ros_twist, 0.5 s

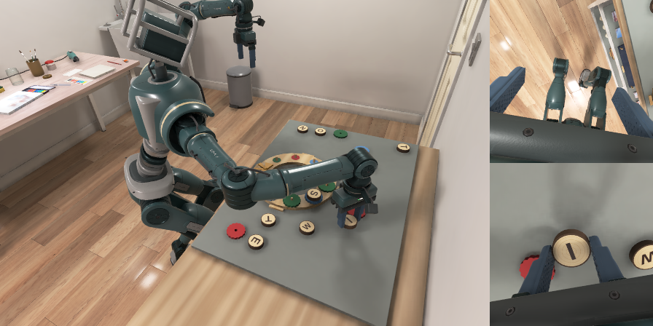R 376 -610 60, 1 1 -100, -100 2 -1, 45. L 397 127 294, 0 0 -100, 0 -100 0, 110. Base. Camera -98 -1064 760, 28 74 -62, 91 -40 -7

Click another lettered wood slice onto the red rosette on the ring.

right_twist: {linear: {x: 0.076, y: 0.193, z: 0.048}, angular: {x: 0.00, y: 0.01, z: 0.56}}
right_gripper: {position: 0.037}
left_twist: {linear: {x: 0.000, y: 0.000, z: 0.000}, angular: {x: 0.00, y: 0.00, z: 0.00}}
left_gripper: {position: 0.110}
cmd_vel: {linear: {x: 0.000, y: 0.000}, angular: {z: 0.000}}
